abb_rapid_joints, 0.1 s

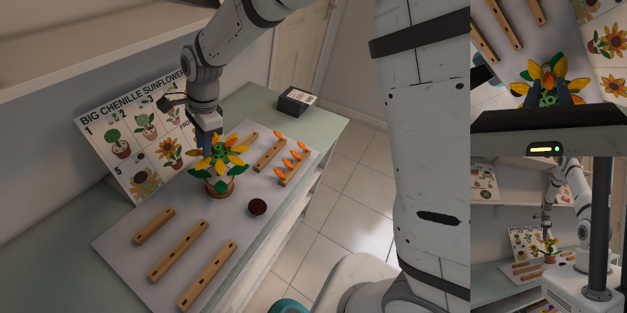R joints 12 27 105 6 48 -86, 569 -90 207, 1 8 -100, 94 -34 -1, 27. Torso joints 581. Base. Camera 218 222 644, 43 -55 -71, -78 -63 2
MoveAbsJ [12.0,27.2,104.7,5.9,48.3,-85.8], vmax, fine, tool0;
g_MoveTo 26.5;
Set_torso [580.8];
Set_base [0.0,0.0,0.0];

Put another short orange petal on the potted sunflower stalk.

MoveAbsJ [12.8,25.8,103.6,5.7,51.0,-86.3], vmax, fine, tool0;
